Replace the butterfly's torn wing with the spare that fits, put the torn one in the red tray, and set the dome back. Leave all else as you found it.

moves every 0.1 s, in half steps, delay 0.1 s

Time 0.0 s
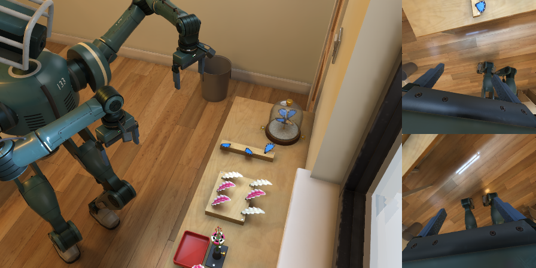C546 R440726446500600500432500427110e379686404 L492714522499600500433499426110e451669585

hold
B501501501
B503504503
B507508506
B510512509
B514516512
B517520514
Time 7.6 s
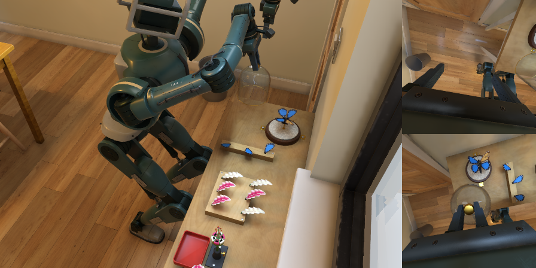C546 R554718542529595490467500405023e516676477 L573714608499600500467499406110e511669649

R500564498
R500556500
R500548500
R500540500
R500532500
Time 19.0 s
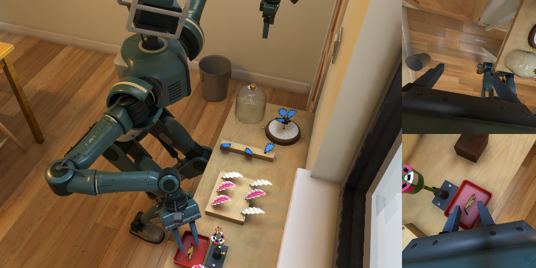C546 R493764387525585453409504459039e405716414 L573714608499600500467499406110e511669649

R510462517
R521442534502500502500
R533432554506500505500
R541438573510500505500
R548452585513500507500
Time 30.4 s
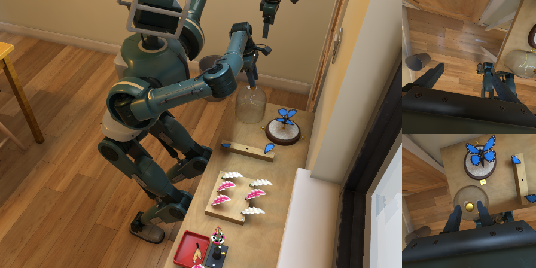C546 R554731542530595490468500405036e517677476 L573714608499600500467499406110e511669649

R500532500
R500536500
R500528500
R500516500
R500508500
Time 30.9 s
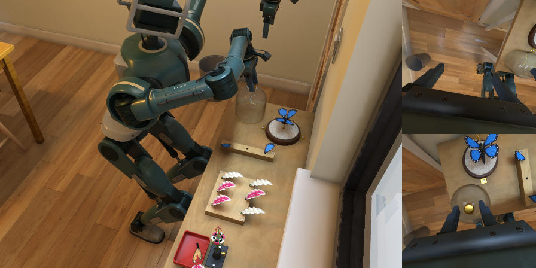C546 R554738542529595490468500405044e518680476 L573714608499600500467499406110e511669649

hold
hold
hold
R500500500502500500460
R500500500502500500460
R500500500500500500460
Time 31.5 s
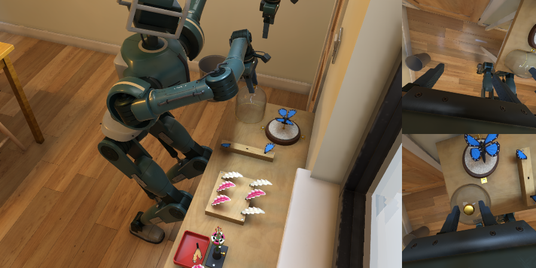C546 R554739542529595491468500405038e518680475 L573714608499600500467499406110e511669649

R500500500500500500466
hold
hold
R500486500
R500462500
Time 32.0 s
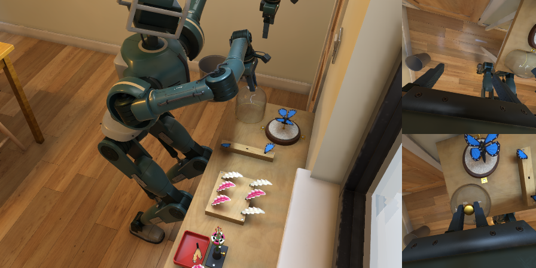C546 R554738542529595490468500405023e518680475 L573714608499600500467499406110e511669649

R500434500
R500412500
R502400498
R509396493
R524410478
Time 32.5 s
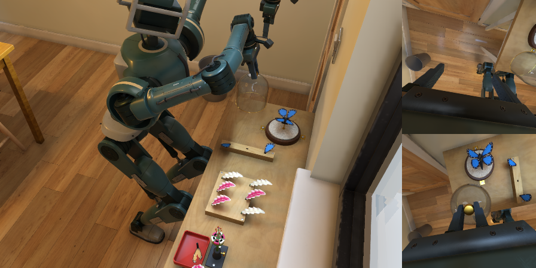C546 R555718542528595491468500405023e514671476 L573714608499600500467499406110e511669649

R549438457
R569466439
R578486430
R575496431
R571500435
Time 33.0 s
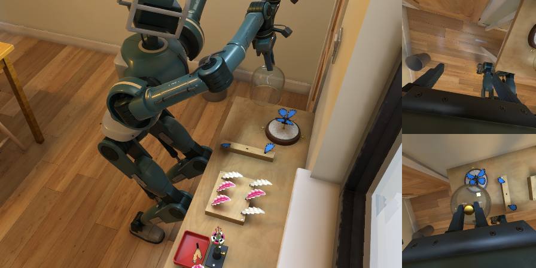C546 R570706527528595491468500405023e513671472 L573714608499600500467499406110e511669649

R564502442
R553504451
R538508464
R522518478
R511518491
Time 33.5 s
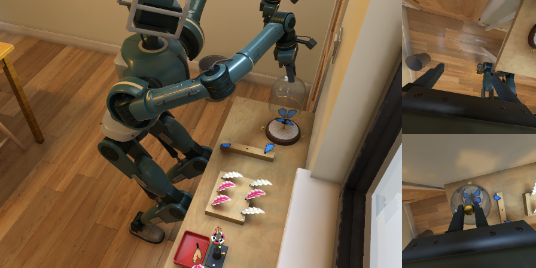C546 R584708514528595491468500405023e515675470 L573714608499600500467499406110e511669649

R504510498
R500502500500502500500
hold
hold
R498518500
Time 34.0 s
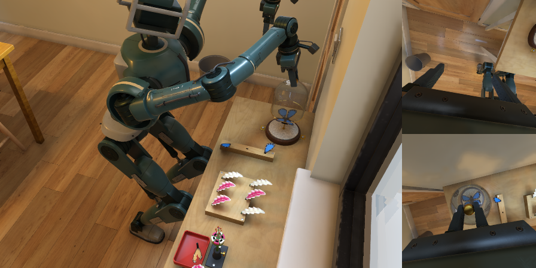C546 R585710513528595490467500406023e515676469 L573714608499600500467499406110e511669649

R498540500
R500554500
R500554502
R498550500498500500500
R498546500
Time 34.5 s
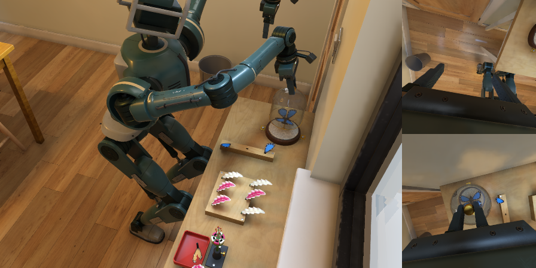C546 R585722514529595490467500406023e517681466 L573714608499600500467499406110e511669649

R500540500
R500536500
R498530500
R498524500
R500516500
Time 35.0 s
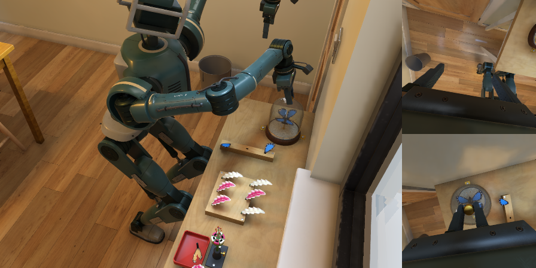C546 R584732514529595490467500406023e518685464 L573714608499600500467499406110e511669649

R500512500
R500506500500498498500
hold
R500500500500500500500
hold
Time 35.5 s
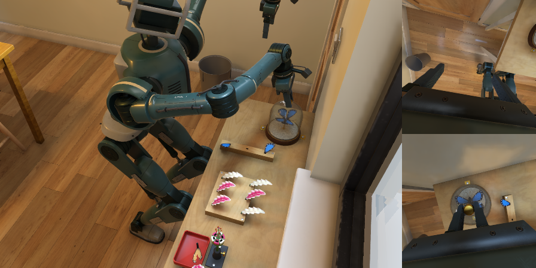C546 R584734513529595490468500405023e518686463 L573714608499600500467499406110e511669649

R500500502500500500519
hold
hold
hold
R500496500
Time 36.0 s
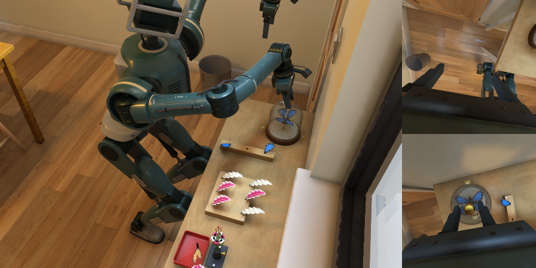C546 R584734514529595490468500405042e518686463 L573714608499600500467499406110e511669649

R500480500
R498460500
R488440499
R472432495
R446446494
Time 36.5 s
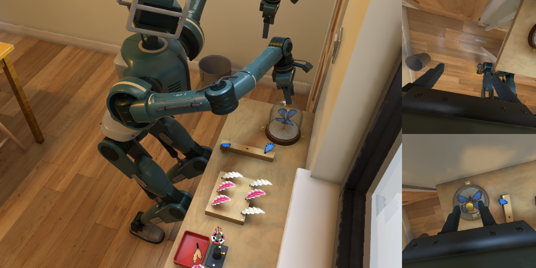C546 R583724514529595490468500405042e516681463 L573714608499600500467499406110e511669649

R422466492
R408478491e469470449
R405486490
R412490491
R428492493
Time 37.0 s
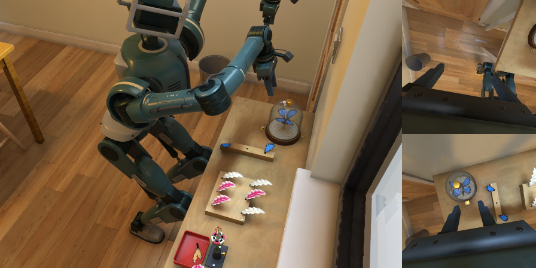C546 R561716512530595490468500405042e509674451 L573714608499600500467499406110e511669649

R458496496
R484500498
hold
hold
hold
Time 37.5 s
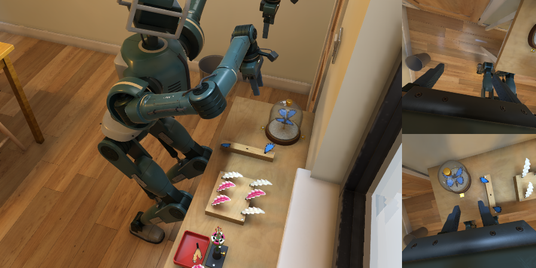C546 R553715511529595490468500405042e507673448 L573714608499600500467499406110e511669649

hold
hold
hold
hold
hold
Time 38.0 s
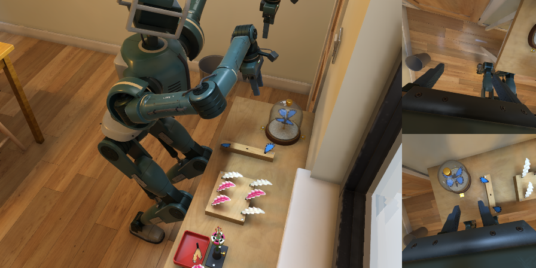C546 R553716511529595490468500405042e507673449 L573714608499600500467499406110e511669649

done
